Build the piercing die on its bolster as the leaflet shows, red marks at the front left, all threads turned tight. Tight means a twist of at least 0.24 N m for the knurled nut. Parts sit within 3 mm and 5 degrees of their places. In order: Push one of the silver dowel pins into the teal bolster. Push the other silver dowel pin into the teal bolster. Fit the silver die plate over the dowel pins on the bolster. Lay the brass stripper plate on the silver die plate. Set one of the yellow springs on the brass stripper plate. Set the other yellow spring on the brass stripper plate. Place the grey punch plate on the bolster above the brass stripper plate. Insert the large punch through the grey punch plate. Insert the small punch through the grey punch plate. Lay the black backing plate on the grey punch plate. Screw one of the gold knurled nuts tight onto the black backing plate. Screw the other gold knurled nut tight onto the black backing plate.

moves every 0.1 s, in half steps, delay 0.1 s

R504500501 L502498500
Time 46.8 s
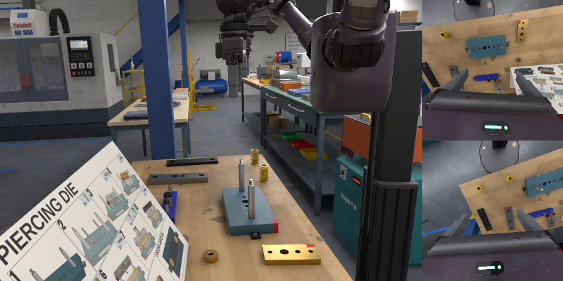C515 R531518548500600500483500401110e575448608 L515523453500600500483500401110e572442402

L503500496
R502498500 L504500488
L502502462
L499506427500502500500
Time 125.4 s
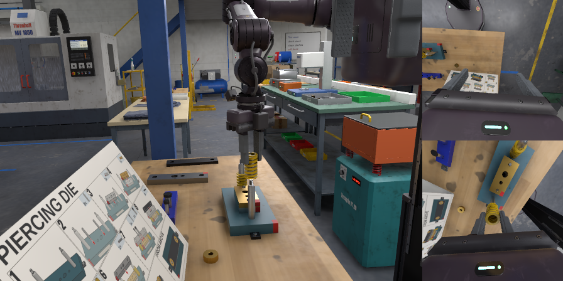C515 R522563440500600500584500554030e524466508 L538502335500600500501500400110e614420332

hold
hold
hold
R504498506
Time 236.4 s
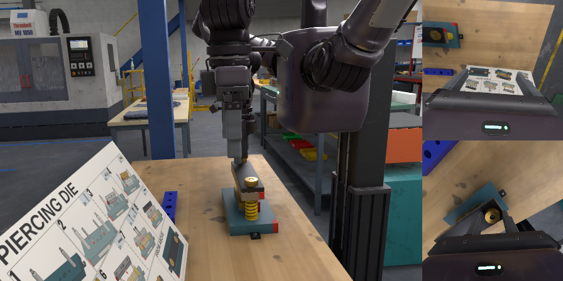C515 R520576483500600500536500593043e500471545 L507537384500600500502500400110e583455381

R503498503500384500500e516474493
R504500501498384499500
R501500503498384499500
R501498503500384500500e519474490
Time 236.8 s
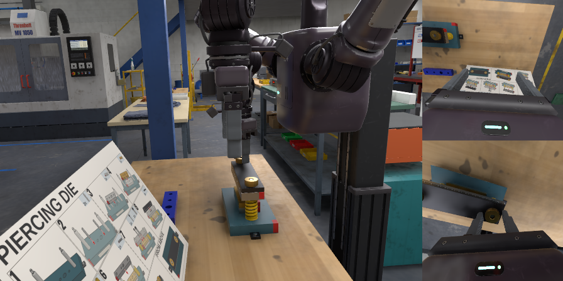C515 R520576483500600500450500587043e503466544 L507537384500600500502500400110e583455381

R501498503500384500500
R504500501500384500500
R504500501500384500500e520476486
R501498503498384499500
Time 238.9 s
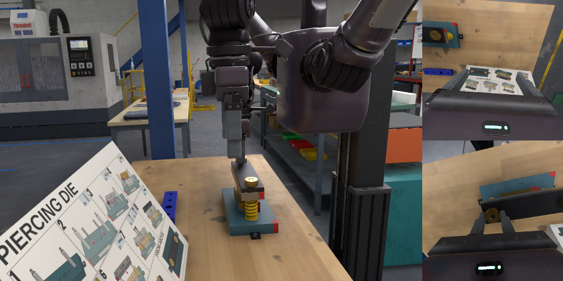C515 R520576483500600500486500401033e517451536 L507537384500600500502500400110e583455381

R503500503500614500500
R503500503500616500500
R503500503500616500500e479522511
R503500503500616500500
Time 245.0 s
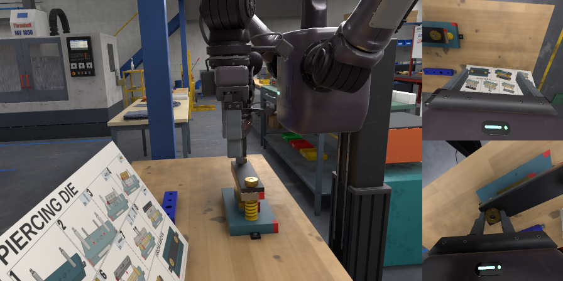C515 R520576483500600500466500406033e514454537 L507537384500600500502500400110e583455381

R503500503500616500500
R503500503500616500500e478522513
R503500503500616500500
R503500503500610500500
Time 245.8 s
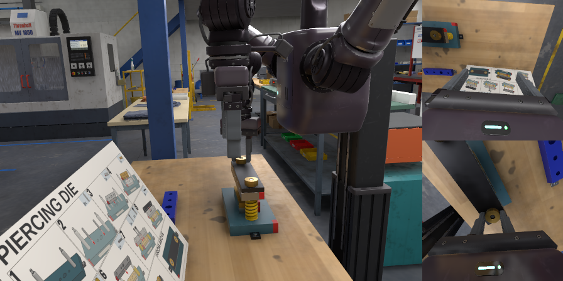C515 R520577483500600500408500538033e506463542 L507537384500600500502500400110e583455381

R503500503500538500500
R503500503500544500500
R503500503500572500500
R503500503500600500500e485520505
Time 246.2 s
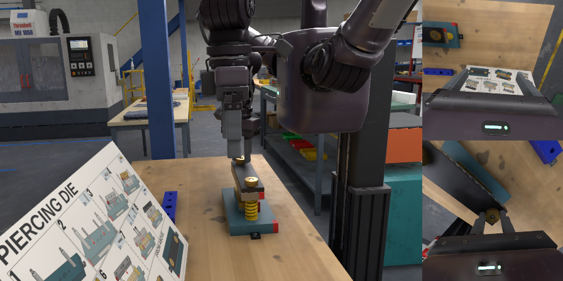C515 R520577483500600500427500568033e504465543 L507537384500600500502500400110e583455381

R503500503500612500500
R503500503500616500500
R503500503500616500500e487522506
R503500503500616500500
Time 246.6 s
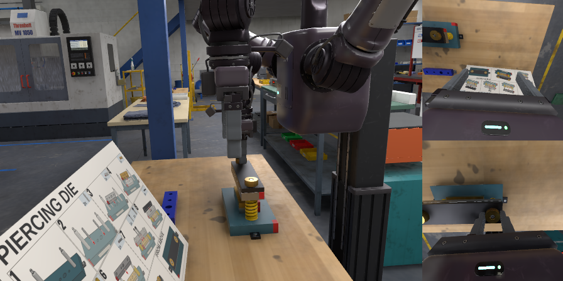C515 R520577483500600500500500600033e501470545 L507537384500600500502500400110e583455381

R503500503500616500500
R503500503500616500500e488522504
R501500503500616500500
R501500503500616500500
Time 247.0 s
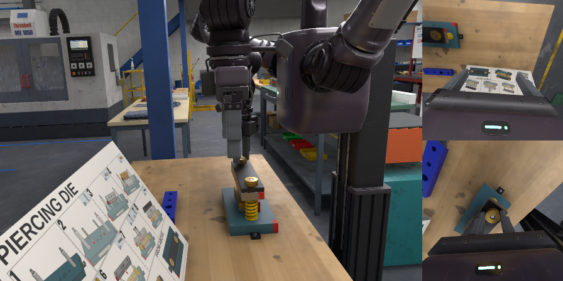C515 R520577483500600500578500562033e498475546 L507537384500600500502500400110e583455381

R501500503500616500500e490522505
R501500503500612500510
R501500503500596500500
R501500503500574500500
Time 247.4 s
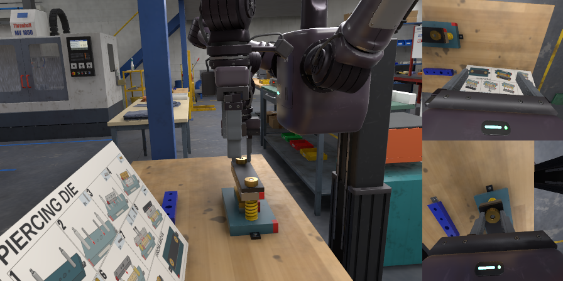C515 R520577483500600500598500479033e496480547 L507537384500600500502500400110e583455381

R503500503500542500500
R504498501500508500500e501494498
R502498501500472500500
R502498501500440500500
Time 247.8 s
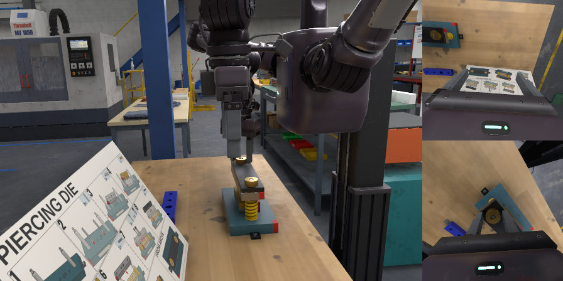C515 R520577483500600501585500448043e495482547 L507537384500600500502500400110e583455381

R503500503500412500500
R503500503498392499500e509478499
R501498503498386499500
R502498501500384500500
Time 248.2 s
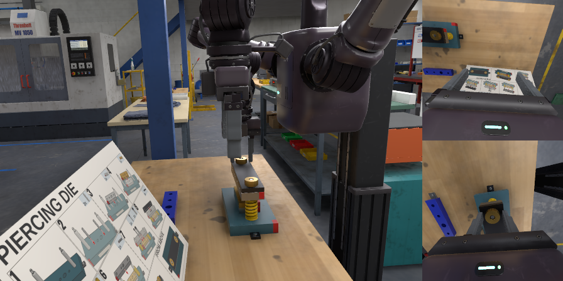C515 R520577483500600500600500508043e497478547 L507537384500600500502500400110e583455381

R502500501499384502500e512476492
R502500501499384502500
R503498503500384500500
R503498503500384500500e515476495
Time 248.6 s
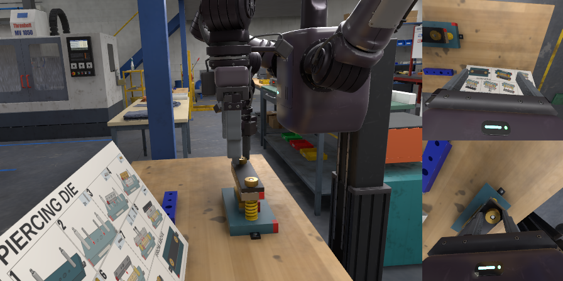C515 R520577483500600500556500583043e499473545 L507537384500600500502500400110e583455381

R501500503500384500500
R501498503500384500500
R504498501500384500500e514474491
R503500503500384500500
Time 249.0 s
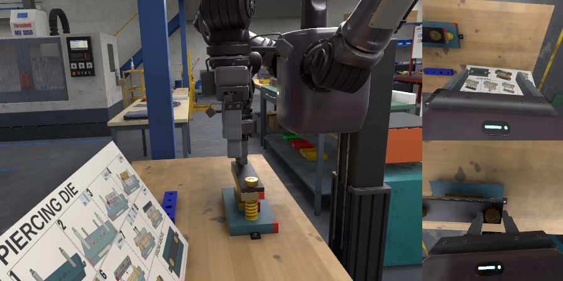C515 R520577483500600500481500598043e502468544 L507537384500600500502500400110e583455381

R501500503500384500500e516476491
R501498503500386500500
R502498501500384500500e519476490
R503500503500384500500
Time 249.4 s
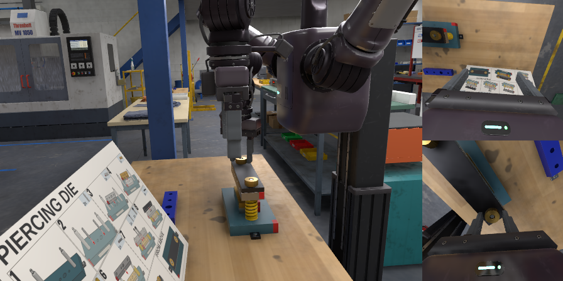C515 R520577483500600500407500537043e506462542 L507537384500600500502500400110e583455381

R503498503500384500500e520476488
R501498503500384500500
R502500501500384500500e523478485
R502500501501384498500
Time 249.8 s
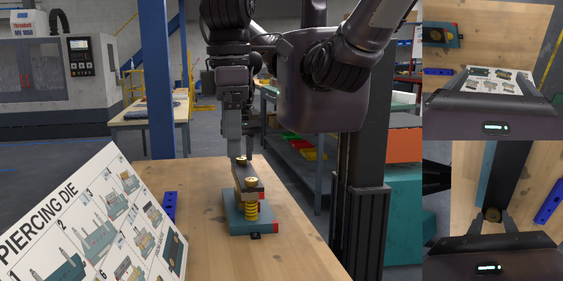C515 R520577483500600500413500451043e511457539 L507537384500600500502500400110e583455381

R501498503501384498500
R501498503498388499460e525478484
R503500503498404499460
R503500503500426500460
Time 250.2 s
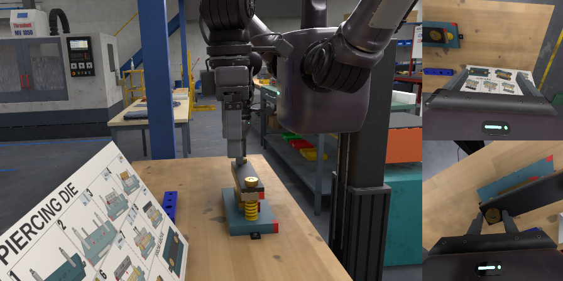C515 R520577483500600500483500401043e516452536 L507537384500600500502500400110e583455381

R502500501500460500500
R501498503500488500465
hold
hold
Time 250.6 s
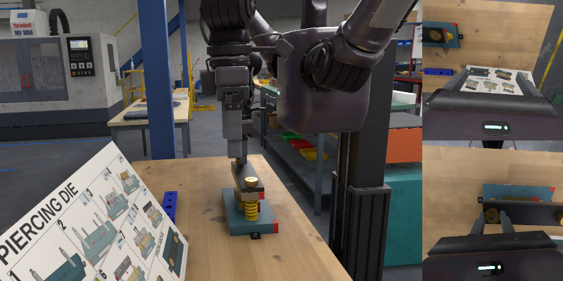C515 R520577483500600500518500402033e518450535 L507537384500600500502500400110e583455381

hold
hold
R501498503500528500500
R501498503500560500500
R501498503500586500500
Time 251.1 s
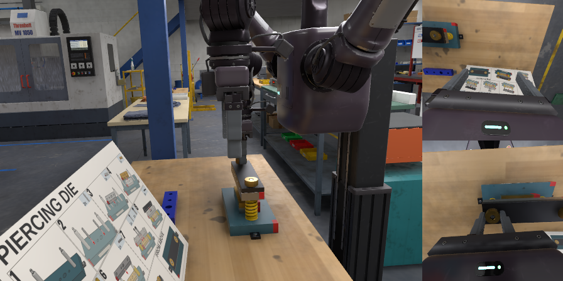C515 R520577483500600500503500400033e517451535 L507537384500600500502500400110e583455381

R501498503500604500500e479518509
R500498504500610500500
R500498504500612500500
R500498504500614500500
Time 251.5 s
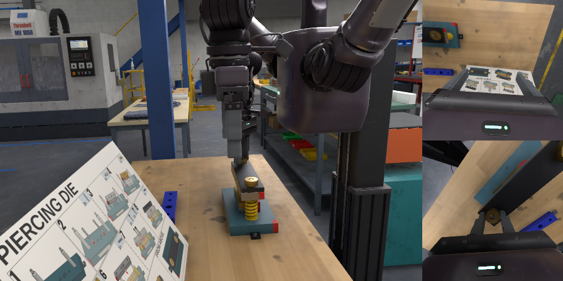C515 R520577483500600500431500427033e513455538 L507537383500600500502500400110e583455381

R500498504500614500500e482522508
R502498505500612500500
R502498505500612500500
R502498505500612500500
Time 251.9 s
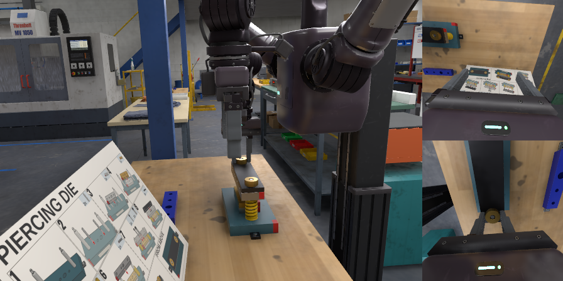C515 R520577483500600500400500506033e508460541 L507537383500600500502500400110e583455381

R502498505500612500500e484522507
R503498503500612500500
R503498503500612500500
R503498503500612500500e484522507
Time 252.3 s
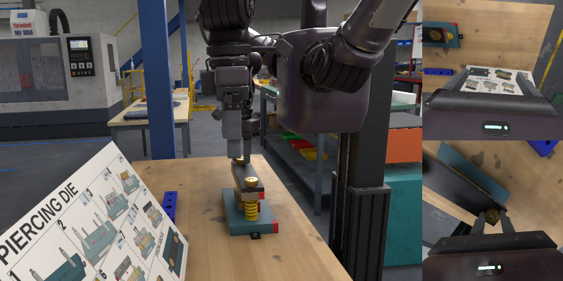C515 R520577483500600500440500580033e504465543 L507537384500600500502500400110e583455381

R503498503500612500500
R503498503500612500500
R503498503500612500500e487520506
R503498503500612500500
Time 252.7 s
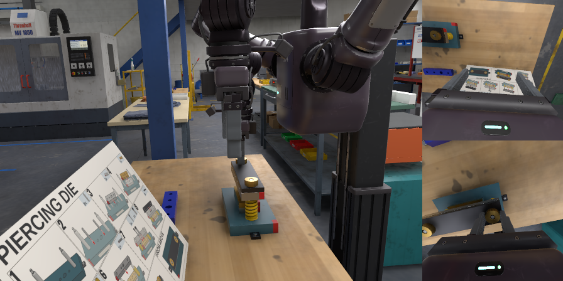C515 R520577483500600500521500598033e500471545 L507537384500600500502500400110e583455381

R503498503500612500500
R503498503498612499500e491520507
R503498503498612499500
R503498503500612500500
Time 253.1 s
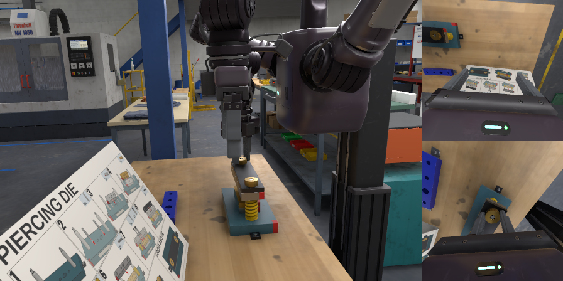C515 R520577483500600500582500557033e498476546 L507537384500600500502500400110e583455381

R501498503500608500500
R501498503500584500500e496514500
R502498501500556500500
R502498501500532500500
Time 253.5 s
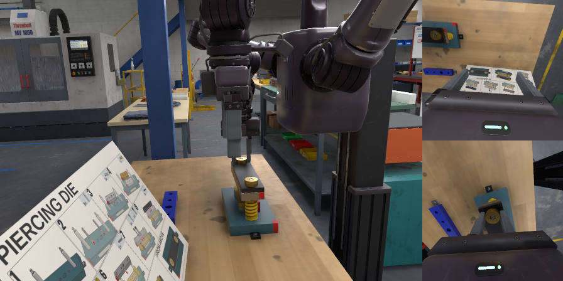C515 R520577483500600500598500481033e496480547 L507537384500600500501500400110e583455381

hold
hold
hold
R501498503500502500511
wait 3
